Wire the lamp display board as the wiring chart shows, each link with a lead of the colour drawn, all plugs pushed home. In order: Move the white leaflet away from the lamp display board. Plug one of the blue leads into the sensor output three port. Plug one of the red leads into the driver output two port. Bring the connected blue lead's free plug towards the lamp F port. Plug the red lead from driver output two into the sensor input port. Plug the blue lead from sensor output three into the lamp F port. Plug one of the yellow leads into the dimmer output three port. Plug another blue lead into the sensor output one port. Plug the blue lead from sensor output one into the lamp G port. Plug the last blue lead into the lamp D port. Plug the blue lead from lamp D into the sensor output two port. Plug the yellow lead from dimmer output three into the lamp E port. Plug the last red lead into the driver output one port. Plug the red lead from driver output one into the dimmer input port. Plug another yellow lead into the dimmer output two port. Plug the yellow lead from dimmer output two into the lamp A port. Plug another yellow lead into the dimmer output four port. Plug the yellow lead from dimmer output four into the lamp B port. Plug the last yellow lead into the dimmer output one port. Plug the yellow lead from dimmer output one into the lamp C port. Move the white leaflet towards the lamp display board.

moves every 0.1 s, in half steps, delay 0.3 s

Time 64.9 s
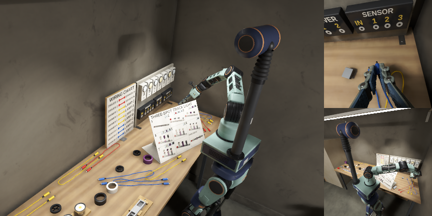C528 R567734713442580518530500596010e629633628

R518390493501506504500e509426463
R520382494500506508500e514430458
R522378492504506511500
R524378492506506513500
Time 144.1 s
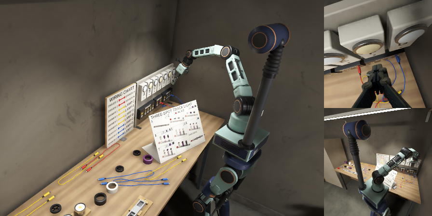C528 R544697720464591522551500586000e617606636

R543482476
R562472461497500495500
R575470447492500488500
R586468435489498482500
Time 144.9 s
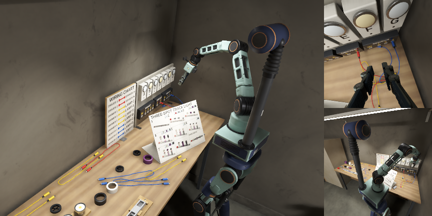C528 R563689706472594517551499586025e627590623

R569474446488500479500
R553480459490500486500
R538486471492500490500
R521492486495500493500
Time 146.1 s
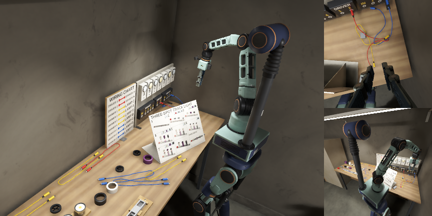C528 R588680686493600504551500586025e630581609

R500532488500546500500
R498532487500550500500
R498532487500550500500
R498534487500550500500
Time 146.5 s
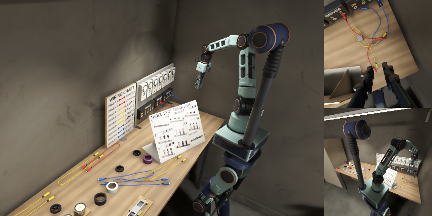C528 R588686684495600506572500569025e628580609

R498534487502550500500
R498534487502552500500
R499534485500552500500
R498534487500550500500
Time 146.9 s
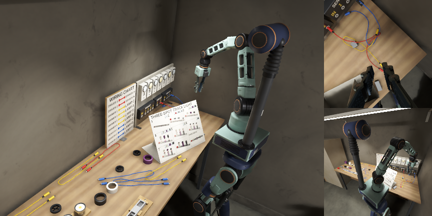C528 R588692682496600507591500542025e626580608

R498536487502550500500
R498534487502550500500
R499534485502550498500
R498534487502552498500
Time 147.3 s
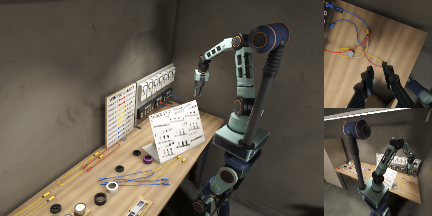C528 R587701679500600509600500500025e620581608

R499536485502552498500
R500534488502550498500
R500534488502550498500
R499534485502550498500e473512505
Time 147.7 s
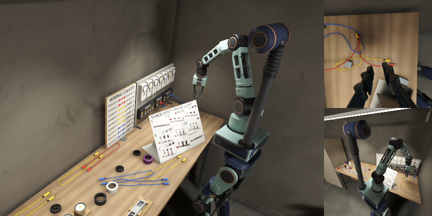C528 R587707676503599510594500467025e616582609

R499534485503550496500e468514506
R498534487505550493500e460518505
R498534487504548489500e449524502
R498532487503548484500e443530501
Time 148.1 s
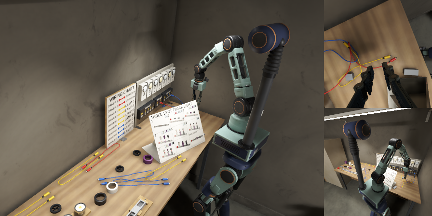C528 R587715673508599509575500434025e609585610

R500532488504546480500
R500532488504546476500
R500530488503544476500
R500530488503544476500
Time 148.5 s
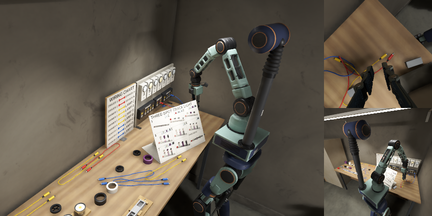C528 R586723670521598506542497410025e596592611

R502532488503544474500
R498530487501544474500
R498530487501542476500
R501530486503542476500
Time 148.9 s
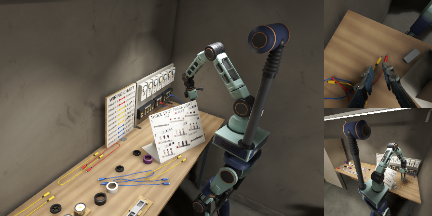C528 R587730667539592498509494401025e582604613

R500526488502538478500
R500522490501532482500
R501518494501524486500
R501512496502518490500
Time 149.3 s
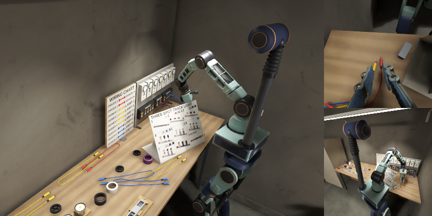C528 R586736665553583484476496403025e573619617

R501506496
hold
R500500500500500500500
hold
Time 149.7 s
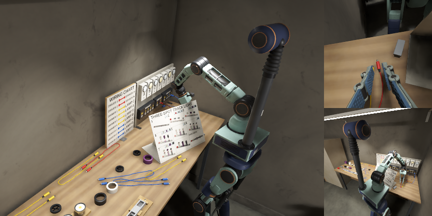C528 R586739663557578475459500409025e570626619

hold
R509508494502500509511
R520518490508500520500
R533524488513500529500
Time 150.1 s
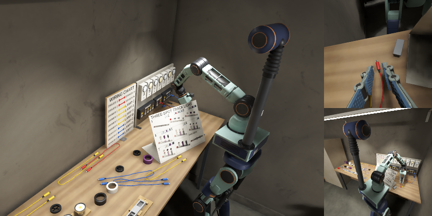C528 R586739663557578475459501409025e570626619

R538528485514498533500
R540530483515498538500e562430508
R539530485515498538500e570438515
R531530488512500531500e561462520
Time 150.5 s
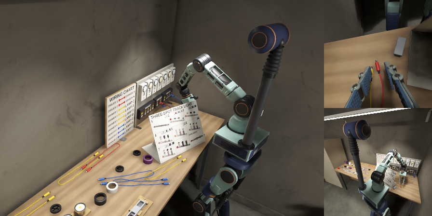C528 R591743661547586479459500409036e574618618

R520532492510500522500e545484523
R500530500e519504520
R482526507502500502500e495520515
R467516512e483520505
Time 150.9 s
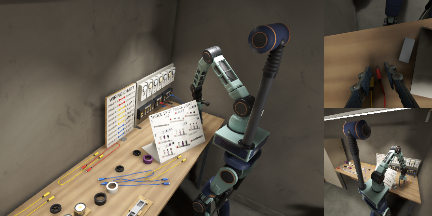C528 R599751658521597491460500408036e589606622

R462504517
R460496517
R467484514498500500489
R482468509496500491500
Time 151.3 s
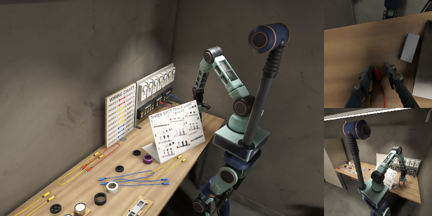C528 R596755659519598492460500408036e588608624

R491458506492500480500
R491460502488502469500
R489464504485502462500
R489470504485500462500
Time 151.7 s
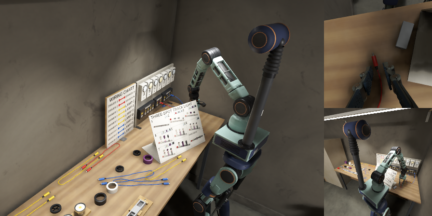C528 R589750662523597490460500408025e583610620

R491474504486500465500
R495480503489502471500
R496484501492502480500
R500492502494500489500
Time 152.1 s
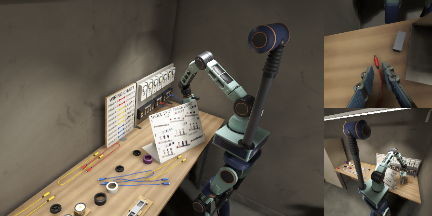C528 R587743663544588481460500409025e575618619

R500498500
hold
hold
R509522498
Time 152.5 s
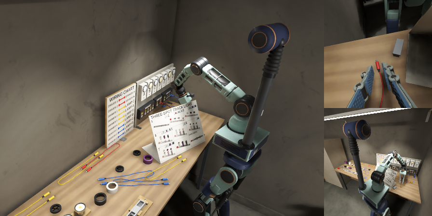C528 R586740663557578475459500409025e571626620

R519544497500498500500
R523556496
R519554497
R513548496
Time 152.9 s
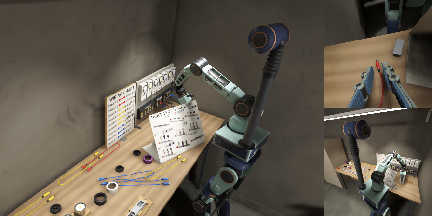C528 R587741663557578475459500409025e570627620

R506534499
R502522500
R500516500
R500514498500498502490
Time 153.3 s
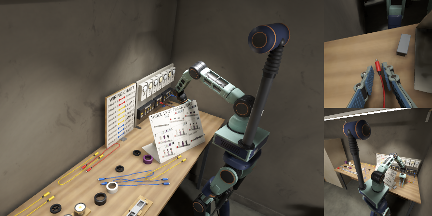C528 R591754662557578475460500408025e569635623

R500514498500498502490
R500514498500500502490
R499514496500500502483
hold
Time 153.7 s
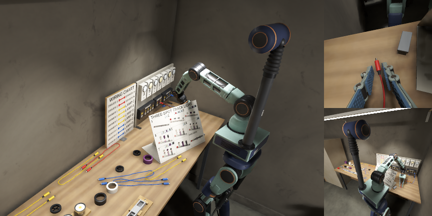C528 R591755662558578475460500408024e569636623

hold
hold
hold
hold
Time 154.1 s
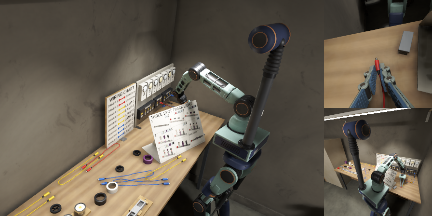C528 R592755663558578476461501408011e569636623

hold
R500502502500500500500
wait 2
R500502500
R500500500500500500500
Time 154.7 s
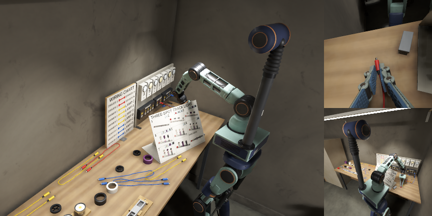C528 R592755663558578476460501408010e569636623

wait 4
R500500500500500500523
hold
hold
hold
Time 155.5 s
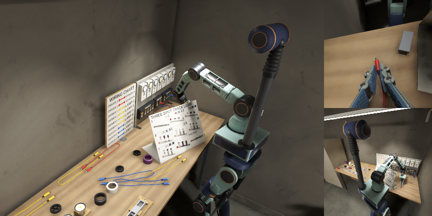C528 R592755663558578476460501408010e569636623

hold
hold
R496492499500500502490
R485474501500500502490
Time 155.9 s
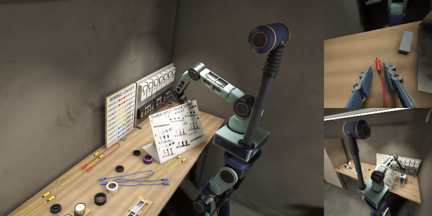C528 R592754663558578476460501408033e569636623

R479450504500500500492
R476432508
R478428510
R482442509
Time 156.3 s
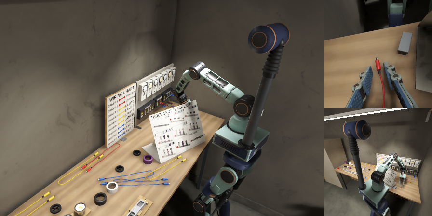C528 R590752663557578476461500408027e569634622

R489464506
R495486503
hold
R500500500
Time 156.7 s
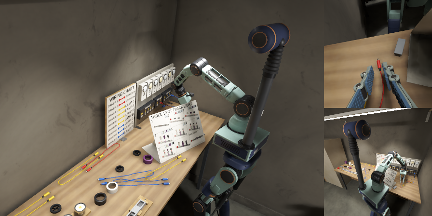C528 R586738665557578476461500408025e570626619

hold
R504510499
R511528496500502500500
R520546492500504500500
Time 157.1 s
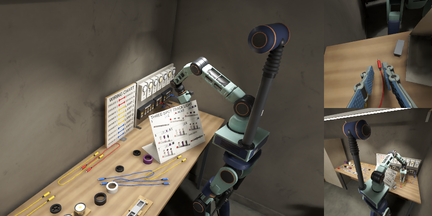C528 R585736665557578476460500408025e570626619

R524556490500504500500
R522556492500504500500
R518552493
R513542496
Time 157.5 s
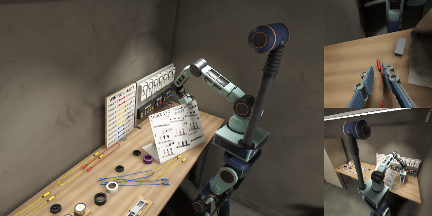C528 R588743664557578474459500409025e570629620

R507532497
R502522498
R500514500
R500514500
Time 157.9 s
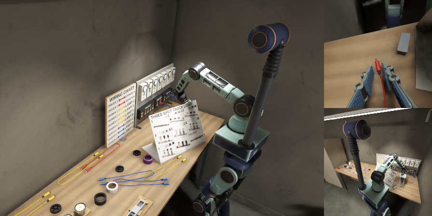C528 R591753663557578473457500410025e569635623

R500514500500500502490
R500514500500500502490
R500514500502500502490
R498514498500500502492
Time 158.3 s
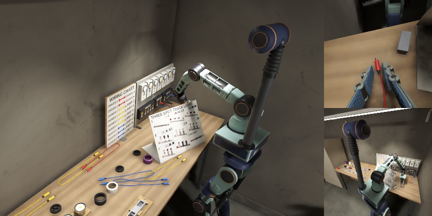C528 R592755663557578473457500410025e569637623

R498514498500500502492
R500512500500500502494
R500512500500500502494
R498512500500500502494
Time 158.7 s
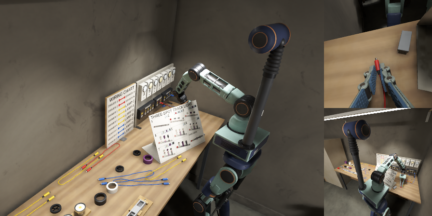C528 R592755663557578473457500410011e569637623

hold
hold
R500502502500500500500
hold
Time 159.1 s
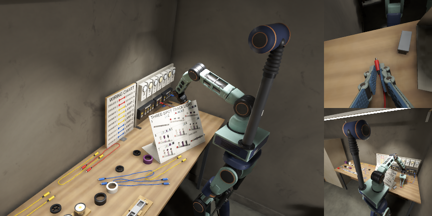C528 R592755663557578473457500410011e569637623

hold
hold
R500500500500500500500
hold
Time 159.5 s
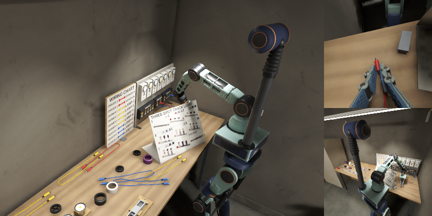C528 R592755663557578473457500410010e569637623

hold
hold
hold
R500500500500500500522
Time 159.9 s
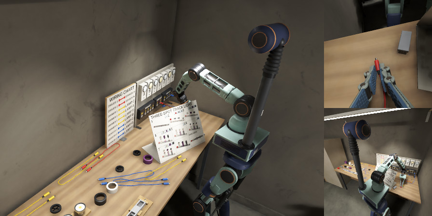C528 R592755663557578473457500410010e569637623

hold
hold
hold
hold
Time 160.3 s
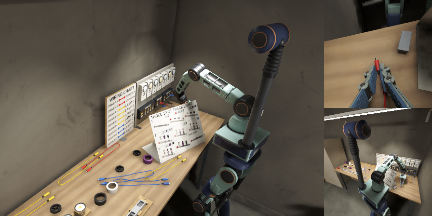C528 R592755663557578473457500410010e569637623

hold
hold
hold
hold
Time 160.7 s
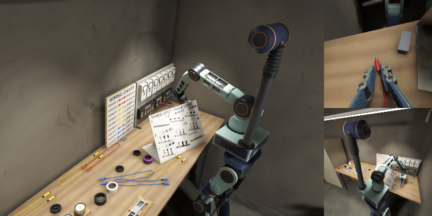C528 R592755663557578473457500410027e569637623

hold
R495492503502500502492
R487474506
R480448508
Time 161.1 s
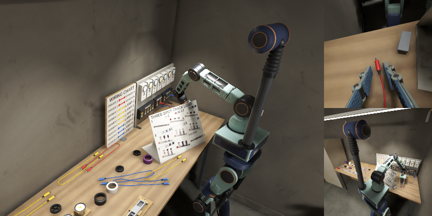C528 R592755663557578473457500410032e569637623

R476430510
R478430510
R482444507
R489464504
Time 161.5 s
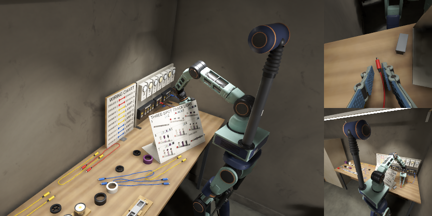C528 R588744664556579474457501410025e570631621

R496484501
hold
hold
R509520498
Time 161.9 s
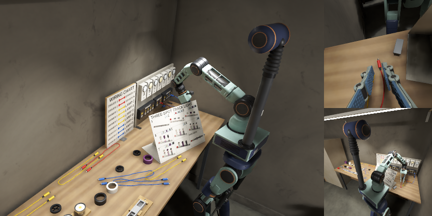C528 R585736665556579474457500410025e570626619

R516538493
R522552490
R524558490
R520556490
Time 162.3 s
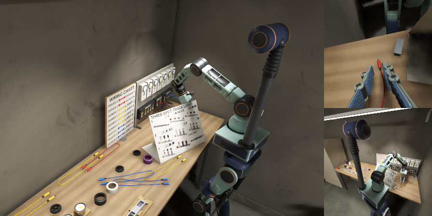C528 R586739665556578474457500410025e570627620

R514548492
R509536496
R504526499
R500518498
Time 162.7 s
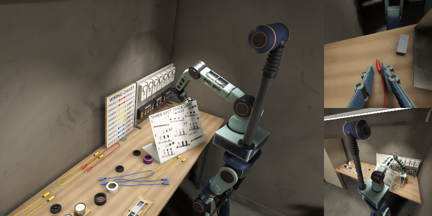C528 R591752663557578473457500410025e569634622

R500514498500502500500
R500514500500502500490
R500514498500500502490
R500514498500500502490
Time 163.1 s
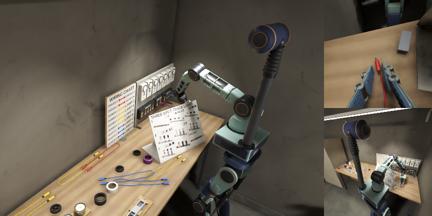C528 R592755663557578473457501410025e569637623

R500514498500500502490
R498514498500500502492
R498514498500500502492
R499512496500500502494
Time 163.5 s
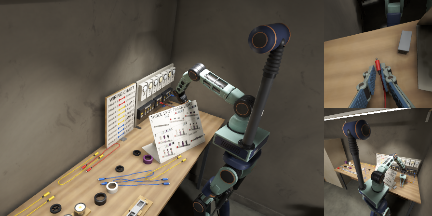C528 R592755663557578473457500410015e569637623

R499512496500500502494
R499512496500500502495
hold
hold
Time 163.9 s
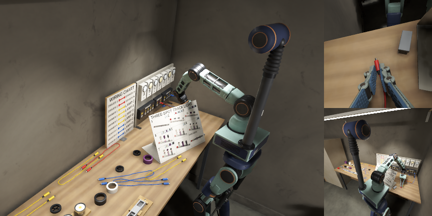C528 R592755663556578473457501410011e569637623

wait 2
R499486496
R499456496
R500424500e512444488
R500412500e517438485
R500410500e516440481
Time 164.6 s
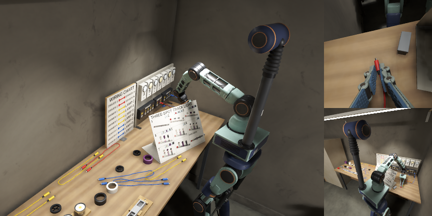C528 R592753662556579473457500410011e569636622

R500408500e514444478
R499406504498496500500e519442477
R497412506499490504500
R490426512498478510500
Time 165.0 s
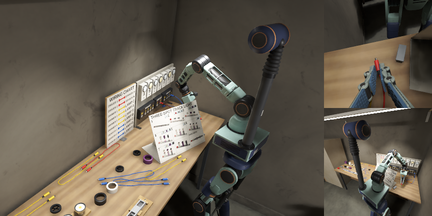C528 R592731662555579474457500410011e573619617

R486444520499466514500
R483472525499460518500
R481492525498456522500
R479500526498454522500
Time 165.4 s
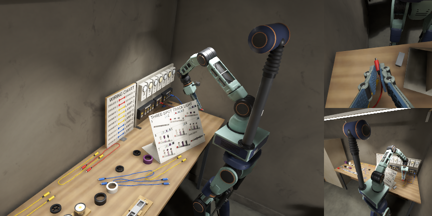C528 R591716664554582480468498405011e577608612

R479500526499454524500
R479498526499456524500
R479498526499454524500
R479500526500454522500
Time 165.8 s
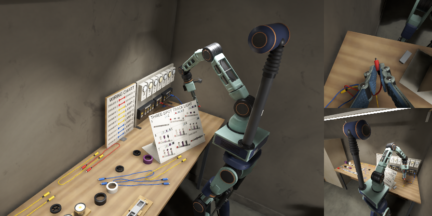C528 R586714670544590495502494400011e582600609

R477500526500452522500
R479498526499454518500
R479498526497452514500
R478498528498450510500
